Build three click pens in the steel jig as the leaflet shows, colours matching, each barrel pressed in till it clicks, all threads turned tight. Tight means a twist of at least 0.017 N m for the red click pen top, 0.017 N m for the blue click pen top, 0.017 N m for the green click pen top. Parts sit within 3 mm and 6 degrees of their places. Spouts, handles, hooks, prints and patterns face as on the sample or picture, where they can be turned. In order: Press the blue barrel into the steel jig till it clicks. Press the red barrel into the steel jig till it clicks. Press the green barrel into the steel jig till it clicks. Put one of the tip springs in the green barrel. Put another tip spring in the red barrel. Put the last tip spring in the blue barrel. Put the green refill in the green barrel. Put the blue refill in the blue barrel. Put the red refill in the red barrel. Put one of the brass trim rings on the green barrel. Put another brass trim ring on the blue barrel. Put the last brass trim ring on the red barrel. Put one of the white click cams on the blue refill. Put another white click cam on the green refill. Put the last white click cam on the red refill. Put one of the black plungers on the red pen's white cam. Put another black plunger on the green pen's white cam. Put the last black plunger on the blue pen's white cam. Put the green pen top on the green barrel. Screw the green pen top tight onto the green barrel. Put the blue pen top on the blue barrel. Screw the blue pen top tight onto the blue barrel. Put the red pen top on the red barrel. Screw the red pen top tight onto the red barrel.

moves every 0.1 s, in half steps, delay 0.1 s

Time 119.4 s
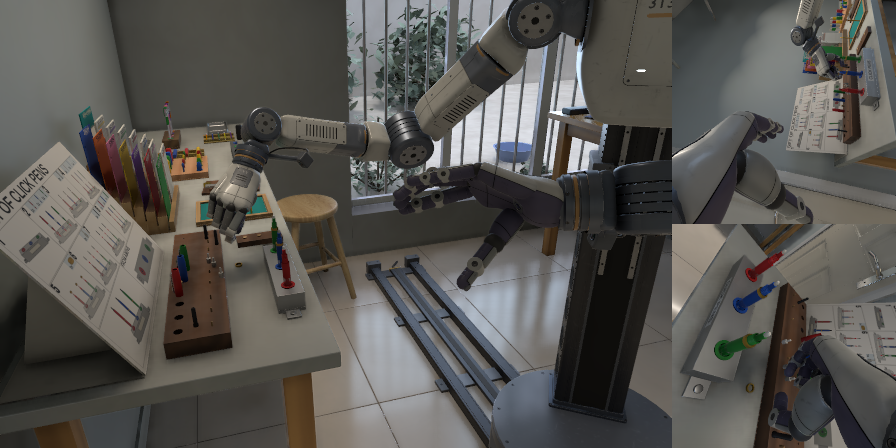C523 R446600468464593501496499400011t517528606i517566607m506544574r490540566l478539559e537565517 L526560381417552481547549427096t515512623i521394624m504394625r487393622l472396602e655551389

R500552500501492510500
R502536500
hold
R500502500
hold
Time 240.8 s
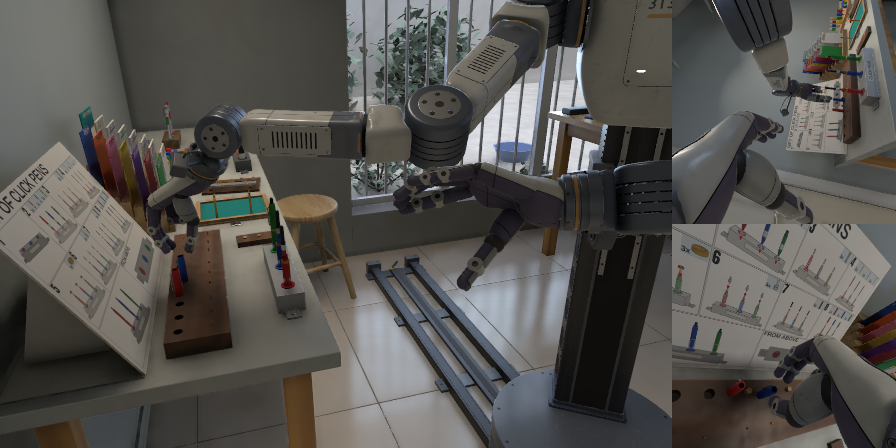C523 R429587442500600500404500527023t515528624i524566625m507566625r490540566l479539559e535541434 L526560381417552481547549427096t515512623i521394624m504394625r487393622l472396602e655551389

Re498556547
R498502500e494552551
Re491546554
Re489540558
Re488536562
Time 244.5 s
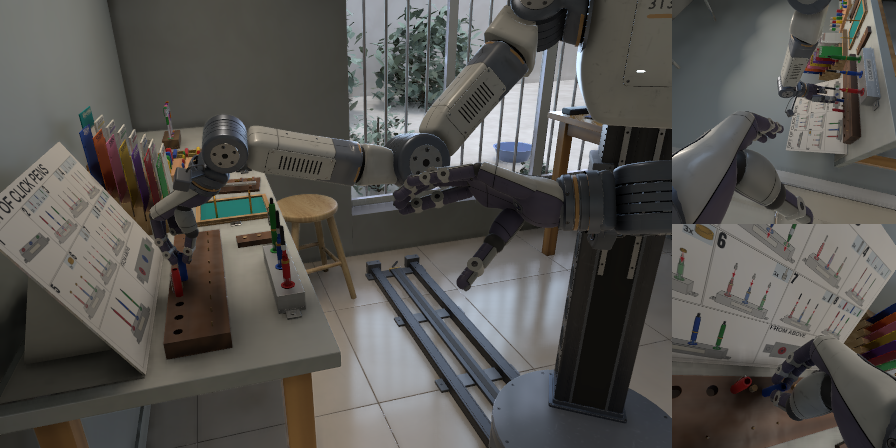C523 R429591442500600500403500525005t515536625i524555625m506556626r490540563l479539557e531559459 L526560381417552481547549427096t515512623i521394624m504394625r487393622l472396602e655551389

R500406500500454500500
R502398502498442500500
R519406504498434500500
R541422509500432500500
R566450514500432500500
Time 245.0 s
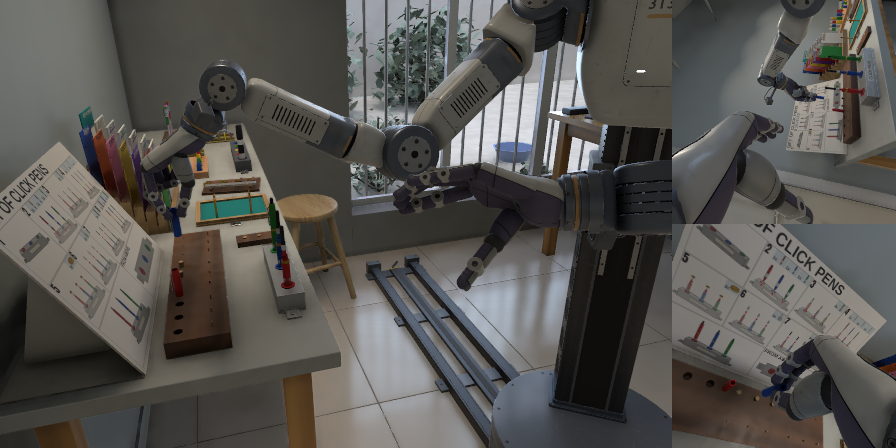C523 R431567442500600500402500480005t515535625i524555625m506556626r490541561l478539556e526556463 L526560381417552481547549427096t515512623i521394624m504394625r487393622l472396602e655551389

R583476516500430500500
R595496516500430498500
R599502518500432498500
R601502519500438498500
R599504519500446498500
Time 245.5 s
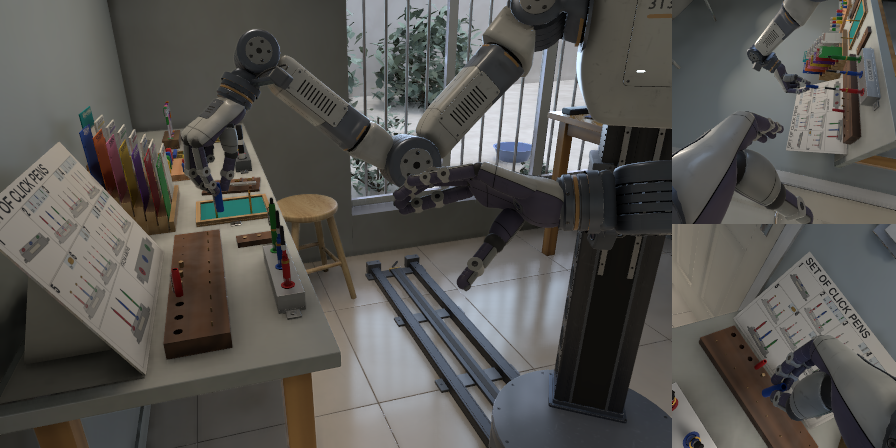C523 R450562446499600500426499432005t515535625i524555625m506556626r490541561l478539556e530563470 L526560381417552481547549427096t515512623i521394624m504394625r487393622l472396602e655551389

R589504517499460496500
R572508513499476496500e526526531
R550508510499488496500e520520534
hold
R506504501500500498500
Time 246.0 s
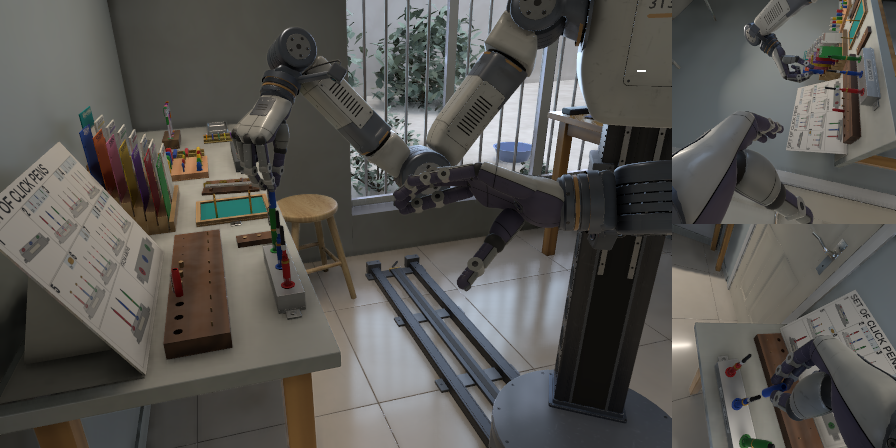C523 R470563450499600500451499413005t515535625i524555625m506556626r490541561l478539556e537571477 L526560380417552481547549427096t515512623i521394624m504394625r487393622l472396602e655551389

R500502500
hold
hold
R500502502501500504500e505506511
R502506502501500508500e511512521
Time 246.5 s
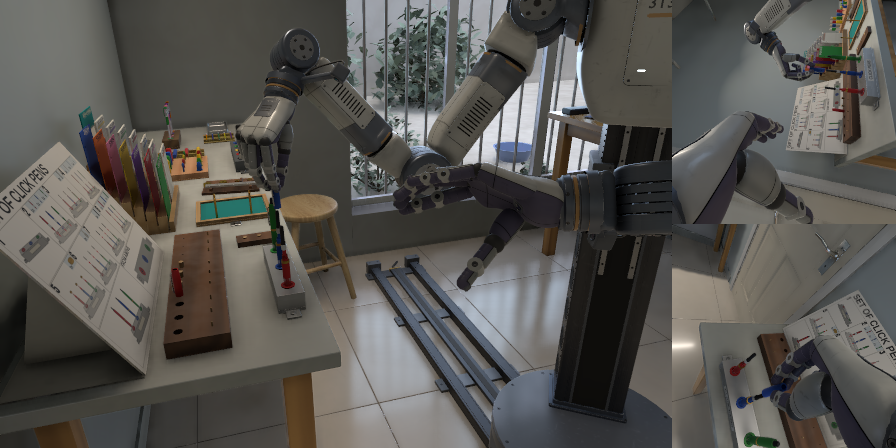C523 R471563450500600500451500413005t515535625i524555625m506556626r490541561l478539556e538571479 L526560381417552481547549427096t515512623i521394624m504394625r487393622l472396602e655551389

R502512500501500508500e513514526
R502518500e511512523
R500528500e514512516
R500538500
R500542500
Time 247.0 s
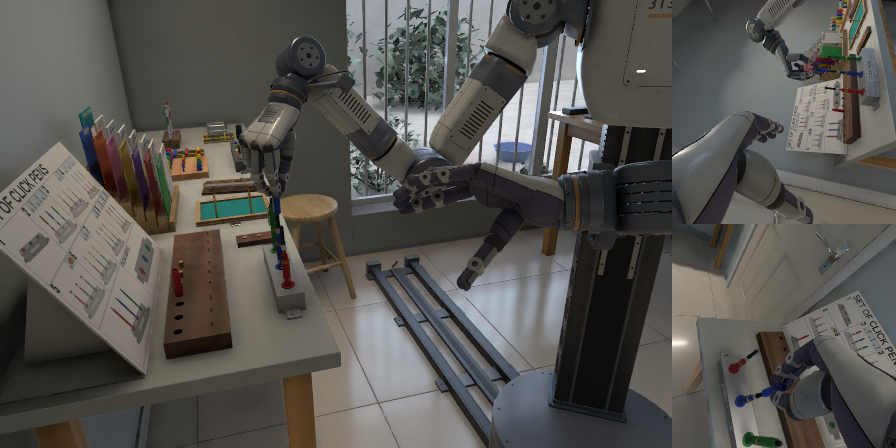C523 R471568450496600500451498413005t515535625i524555625m506556626r490541561l478539556e542575483 L526560381417552481547549427096t515512623i521394624m504394625r487393622l472396602e655551389

R500542500
R500536500
R500528500
R498516500
hold
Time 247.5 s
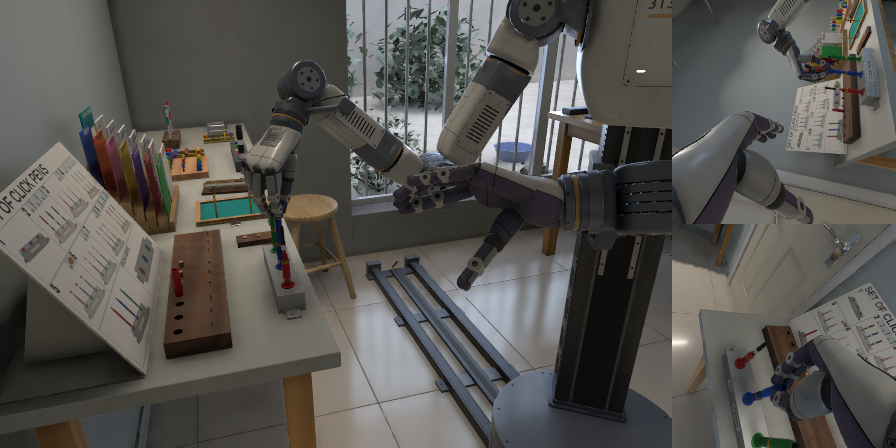C523 R471577450496600500451498413005t515535625i524555625m506556626r490541561l478539556e546577485 L526560381417552481547549427096t515512623i521394624m504394625r487393622l472396602e655551389

R500500500
hold
Ri499499499m500496498r500500499l501501499
hold
hold
R498502502
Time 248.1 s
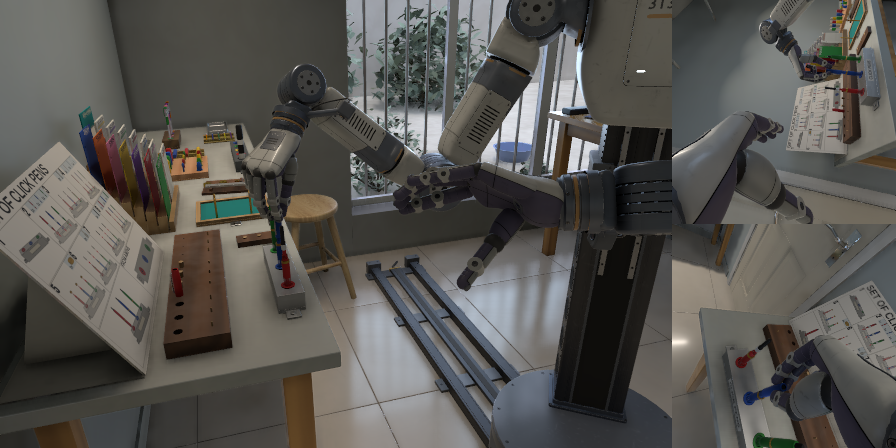C523 R471577450496600500451498413005t516535625i524555625m506555625r490541561l479540555e546577485 L526560381417552481547549427096t515512623i521394624m504394625r487393622l472396602e655551389

R498506502
R500508502500490500500
R500508500500470500500
R500508500500466500500
R500508500
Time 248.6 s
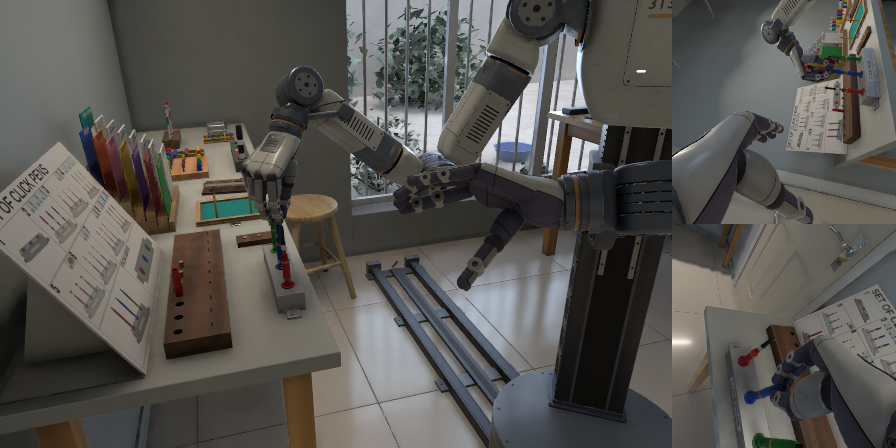C523 R471579450495600500462498408005t516535625i524555625m506555625r490541560l479540555e544576487 L526560381417552481547549427096t515512623i521394624m504394625r487393622l472396602e655551389

R500508500500494500500
hold
hold
hold
R500502500500522500500t500503499i500499500m500497499
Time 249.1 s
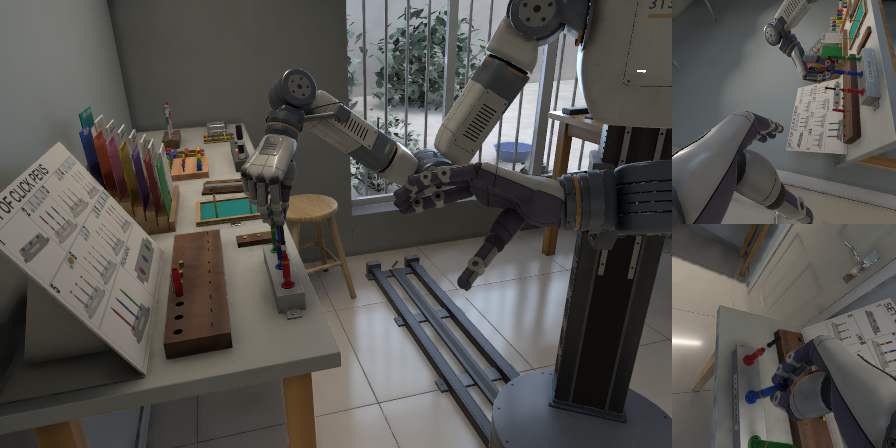C523 R471579450495600500467498406005t516535625i524555625m506555625r490541560l479540555e544576487 L526560381417552481547549427096t515512623i521394624m504394625r487393622l472396602e655551389

R500502500500546500500t500501500m500499500e533516474
R502502498500576500500
R500502498500596500500t500501500i500499500m500499500
R500504498500608500500
R500502498500612500500e547512442
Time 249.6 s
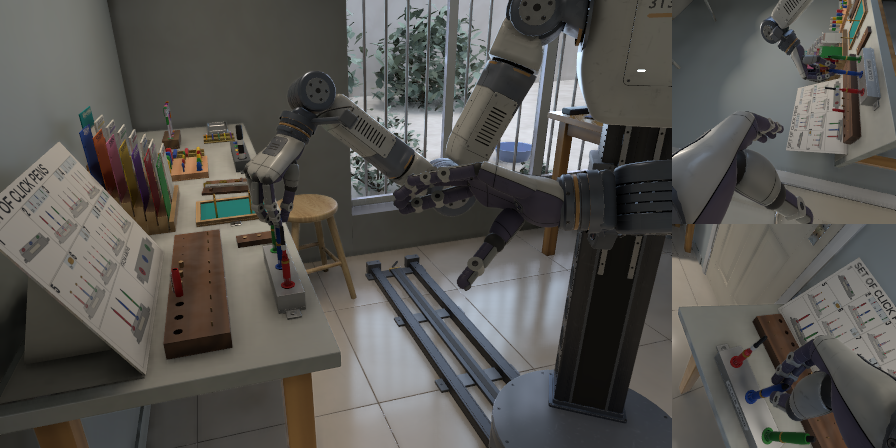C523 R471580450496600502422498437006t516534625i524555625m507556626r490541560l479540555e555581478 L526560381417552481547549427096t515512623i521394624m504394625r487393622l472396602e655551389

R499500496500612500500e524504467
R499500496502612502500e506496471
R498500498502610502500i499499499
R498500498500610502500t500502499m500499499
R498500498500612500500t500503499m500498499
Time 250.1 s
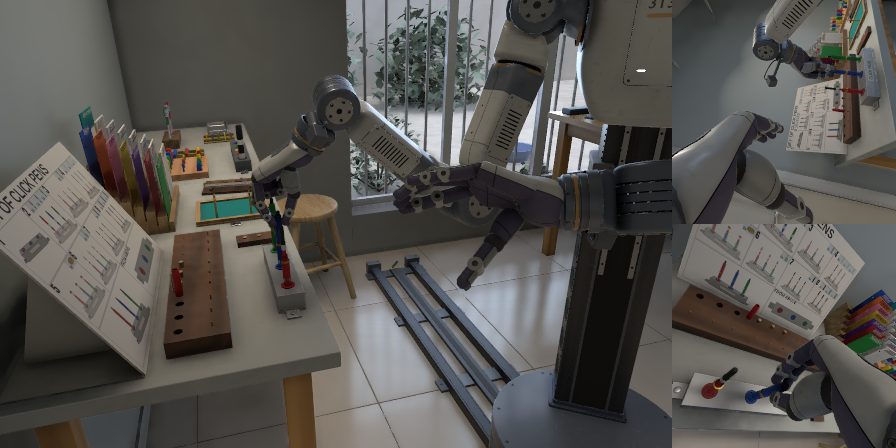C523 R471580450499600504404498527006t516534625i524555625m507556626r490541560l479540555e558579465 L526560381417552480547549427096t515512623i521394624m504394625r487393622l472396602e655551389

R500500498502612500500
R500500498502610500500
R498500500502610500500t500504499
R496498502500610500500e459414404
R498498502500608500500e462392394
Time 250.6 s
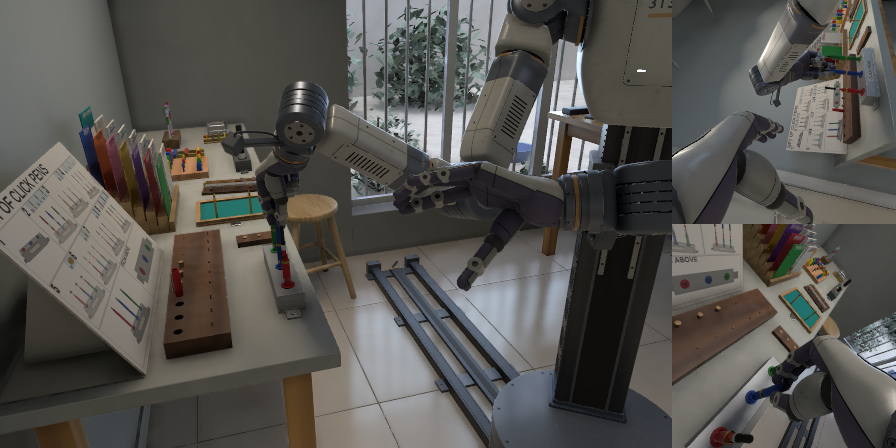C523 R471580450503600503467498594006t516534625i523555625m507555626r490541560l479540555e550564443 L526560381417552480547549427096t515512623i521394624m504394625r487393622l472396602e655551389

R501500496500598500500m499498499e462384408
R501500496502582500500t500505499i500498499e456398443
R500500498502548500500
hold
Rm500497499
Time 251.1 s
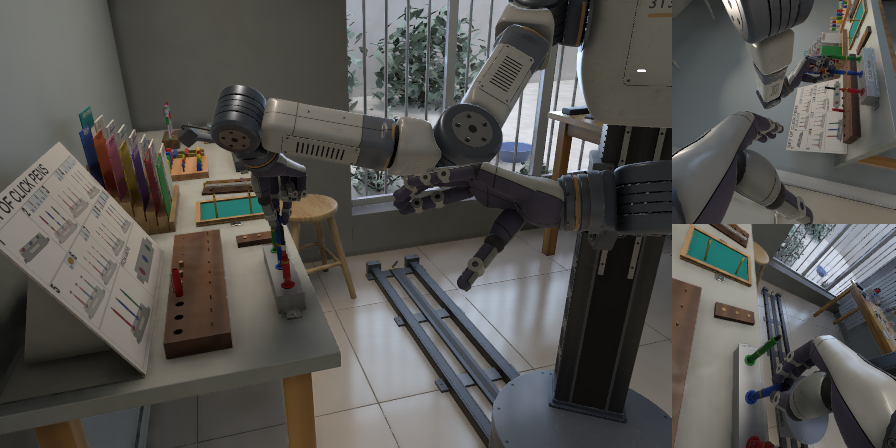C523 R471580450504600501532497595005t515535625i524555625m506555625r490541560l479540555e542545430 L526560381417552481547549427096t515512623i521394624m504394625r487393622l472396602e655551389

Ri500497500
hold
Rt500494499i501509500m501510498r500500502l500500501e501494494
R500500500498498500500t500493499i500511499m501512498l500499502
R500500500498494502500t500492499i499512499m501512498l500498503e510492487
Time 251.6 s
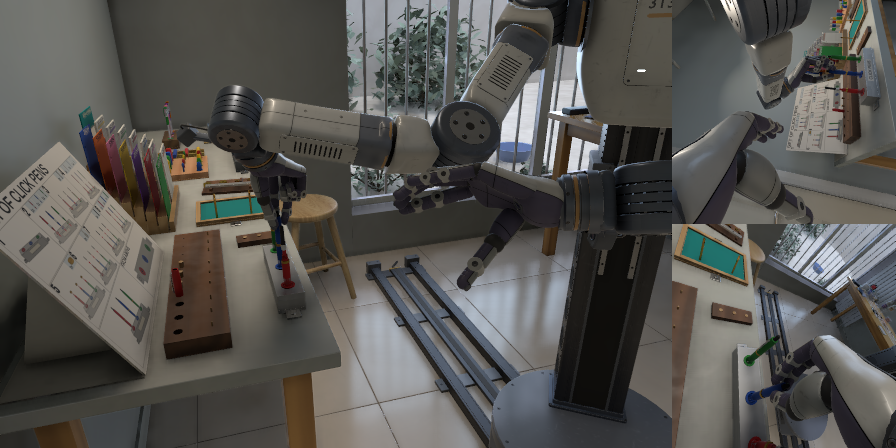C523 R471580450504600501532498595011t515533624i524559625m506559624r491541561l479540555e543544430 L526560381417552481547549427096t515512623i521394624m504394625r487393622l472396602e655551389

R502500498499490506500t500496500i499505500m500504501r500500502l500499503e522498483
R502500498499484508500
R502498500499476506500t500500501i500499501r499500502l500500502
R500498500500452502500r499500502
R500500500500420500500
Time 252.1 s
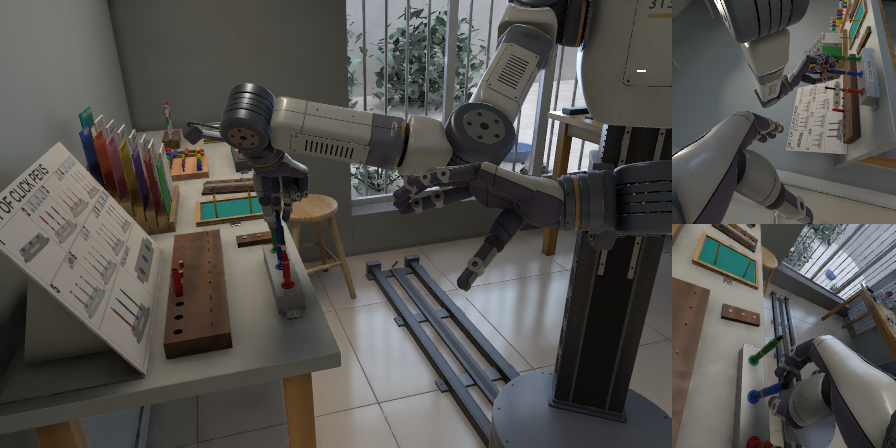C523 R471580450500600500518500598024t515527624i524566625m507566625r490541564l479539559e550547427 L526560380417552481547549427096t515512623i521394624m504394625r487393622l472396602e655551389

R502502498500396500500
R502500500500388500500r500499501e572576529
R502498500500386500500e554590560
R502500502500384500500
R502500502500384500500e530564563
